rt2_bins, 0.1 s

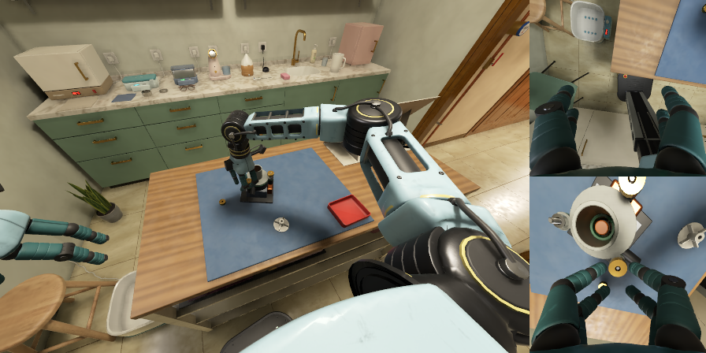R 521 -169 117, 0 0 -100, -99 -12 0, 28, tips 19 -22 131, 19 22 131, -19 19 130, -19 -19 130. L 352 213 296, 0 0 -100, 0 -100 0, 112, tips 19 66 131, 19 -66 131, -19 -66 131, -19 66 131. Base. Head -28 47. Camera 124 -37 585, 60 -33 -73, -47 -88 0

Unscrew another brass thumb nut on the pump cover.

0 130 128 128 127 129 96 190 128 128 128 128 128 128 128 128 128 128 128 128 128 128 128 128 128 128 0 128 128 128 128 128 128 128 128 128 128 128 128 128 128 128 128 128
